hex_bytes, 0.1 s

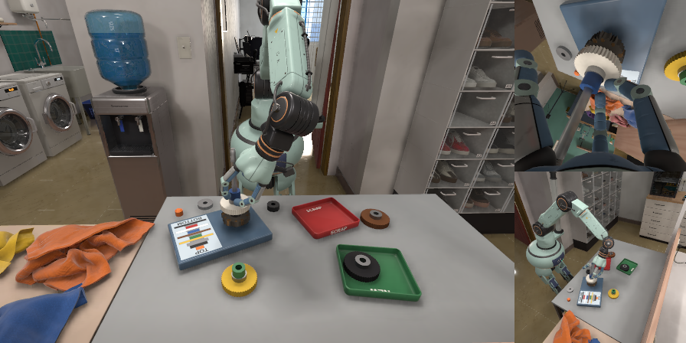R -56 354 548, -51 85 16, -21 6 -98, 71, tips 0 -99 138, 13 8 146, -13 8 147. Base. Camera 480, 0 46 89, 100 0 0

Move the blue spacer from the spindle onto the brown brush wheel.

80080080080080080098E800840826800800800800800800800800800
